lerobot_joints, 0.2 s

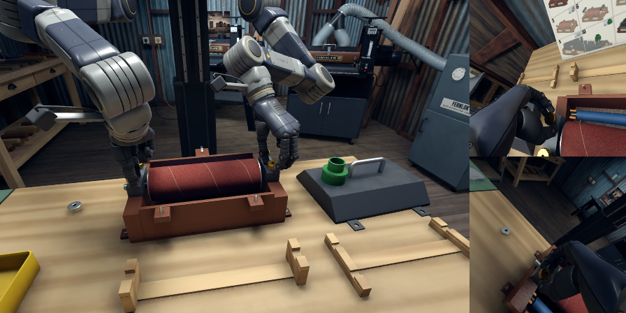R joints 13 83 -106 47 109 -108 -158, 487 -153 118, 0 0 -100, -97 -23 0, 21, tips 16 29 125, 24 65 126, 6 64 126, -10 40 66, -22 39 60. L joints 35 45 -80 103 8 -103 83, 486 146 120, 1 -2 -100, -82 -57 0, 21, tips 14 -28 125, 24 -64 126, 7 -64 126, -10 -40 66, -22 -39 59. Torso joints 676. Base. Camera 936 -27 397, -86 16 -48, 19 98 0
{"right_j1.pos": 12.6, "right_j2.pos": 82.9, "right_j3.pos": -106.1, "right_j4.pos": 47.4, "right_j5.pos": 109.3, "right_j6.pos": -107.7, "right_j7.pos": -158.2, "right_grip.pos": 21, "right_thumb_x.pos": 15.6, "right_thumb_y.pos": 28.9, "right_thumb_z.pos": 124.8, "right_index_x.pos": 24.0, "right_index_y.pos": 65.2, "right_index_z.pos": 126.1, "right_middle_x.pos": 6.0, "right_middle_y.pos": 63.7, "right_middle_z.pos": 125.8, "right_ring_x.pos": -9.9, "right_ring_y.pos": 40.3, "right_ring_z.pos": 65.7, "right_little_x.pos": -21.5, "right_little_y.pos": 38.9, "right_little_z.pos": 59.7, "left_j1.pos": 34.8, "left_j2.pos": 45.1, "left_j3.pos": -80.4, "left_j4.pos": 103.3, "left_j5.pos": 8.4, "left_j6.pos": -103.5, "left_j7.pos": 83.3, "left_grip.pos": 22, "left_thumb_x.pos": 14.1, "left_thumb_y.pos": -28.5, "left_thumb_z.pos": 124.7, "left_index_x.pos": 24.3, "left_index_y.pos": -63.9, "left_index_z.pos": 125.6, "left_middle_x.pos": 6.7, "left_middle_y.pos": -64.4, "left_middle_z.pos": 125.6, "left_ring_x.pos": -9.9, "left_ring_y.pos": -40.0, "left_ring_z.pos": 65.9, "left_little_x.pos": -21.5, "left_little_y.pos": -39.4, "left_little_z.pos": 59.2, "t1.pos": 675.9, "forward.pos": 0.0, "left.pos": 0.0, "turn_left.pos": 0.0}

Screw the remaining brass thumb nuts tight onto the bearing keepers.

{"right_j1.pos": 12.8, "right_j2.pos": 82.4, "right_j3.pos": -105.6, "right_j4.pos": 47.6, "right_j5.pos": 108.5, "right_j6.pos": -107.5, "right_j7.pos": -157.6, "right_grip.pos": 5, "right_thumb_x.pos": 15.6, "right_thumb_y.pos": 39.7, "right_thumb_z.pos": 121.3, "right_index_x.pos": 23.0, "right_index_y.pos": 57.0, "right_index_z.pos": 123.5, "right_middle_x.pos": 6.0, "right_middle_y.pos": 59.7, "right_middle_z.pos": 123.2, "right_ring_x.pos": -9.9, "right_ring_y.pos": 40.3, "right_ring_z.pos": 63.7, "right_little_x.pos": -21.0, "right_little_y.pos": 38.9, "right_little_z.pos": 57.7, "left_j1.pos": 34.3, "left_j2.pos": 44.8, "left_j3.pos": -80.3, "left_j4.pos": 102.6, "left_j5.pos": 8.2, "left_j6.pos": -103.8, "left_j7.pos": 82.8, "left_grip.pos": 5, "left_thumb_x.pos": 15.6, "left_thumb_y.pos": -37.8, "left_thumb_z.pos": 121.7, "left_index_x.pos": 23.3, "left_index_y.pos": -60.9, "left_index_z.pos": 124.1, "left_middle_x.pos": 5.7, "left_middle_y.pos": -60.6, "left_middle_z.pos": 123.0, "left_ring_x.pos": -9.9, "left_ring_y.pos": -40.0, "left_ring_z.pos": 64.4, "left_little_x.pos": -21.3, "left_little_y.pos": -39.4, "left_little_z.pos": 59.0, "t1.pos": 678.0, "forward.pos": 0.0, "left.pos": 0.0, "turn_left.pos": 0.0}
